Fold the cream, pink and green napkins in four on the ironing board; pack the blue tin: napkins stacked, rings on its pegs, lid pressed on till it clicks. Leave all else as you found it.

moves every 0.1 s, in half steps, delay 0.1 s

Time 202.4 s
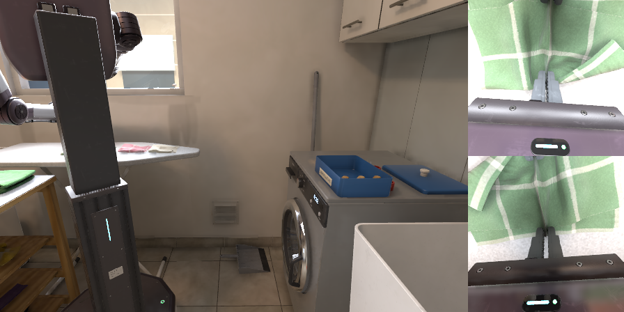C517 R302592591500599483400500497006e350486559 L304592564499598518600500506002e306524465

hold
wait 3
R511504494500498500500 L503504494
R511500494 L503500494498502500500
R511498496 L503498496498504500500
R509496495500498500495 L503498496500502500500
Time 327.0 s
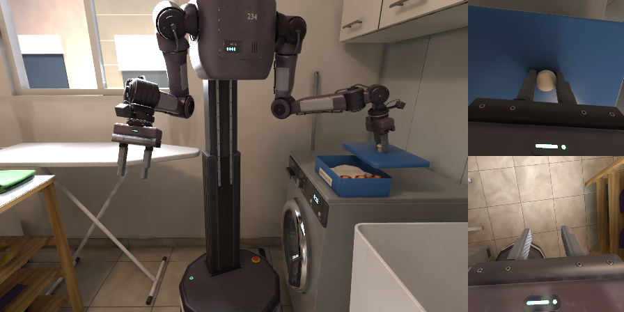C517 R433559400487593466401488505048e446525502 L641566483527596501501501400031e554529529

L396502493502500500500
L412506493502500498500
L430512496
L446520495500500498500
L456522495
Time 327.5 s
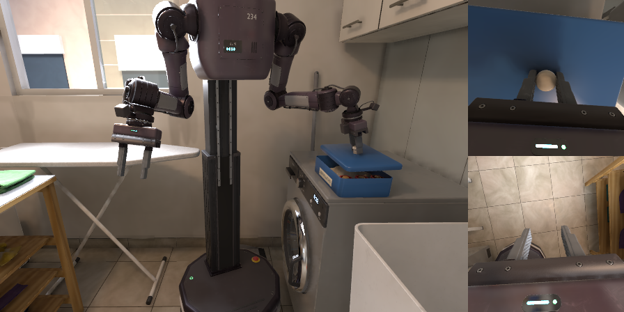C517 R432559400487593466401488505048e446525502 L617568481528596503502502400031e549522549

L474514500
hold
hold
hold
hold
hold
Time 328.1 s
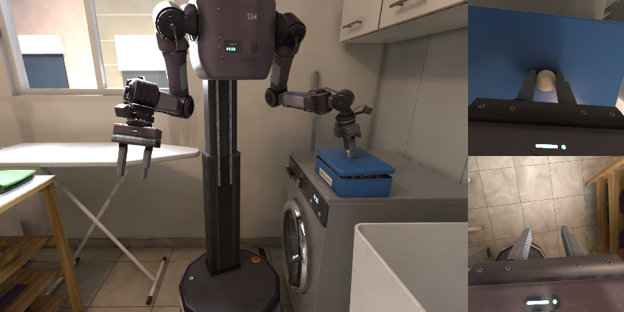C517 R432559400487593466401488505048e446525502 L613571481528596503502502400031e550519554

L502498502
hold
hold
hold
L498508502
L498516502
